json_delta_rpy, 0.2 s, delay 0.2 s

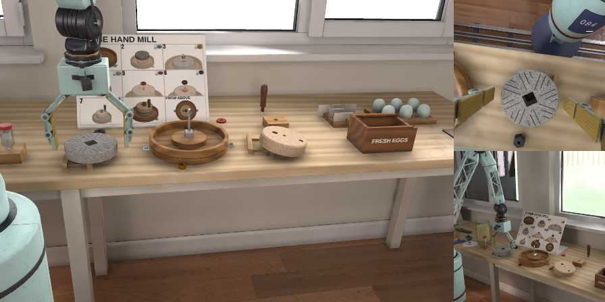R 423 -204 33, 0 0 -100, 0 100 0, 176. Base. Camera -761 -343 586, 88 -18 -43, -18 -98 4

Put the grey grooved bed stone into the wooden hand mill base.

{"arm": {"position": {"x": 0.0, "y": -0.1, "z": -0.4}, "grip": 0.78}}
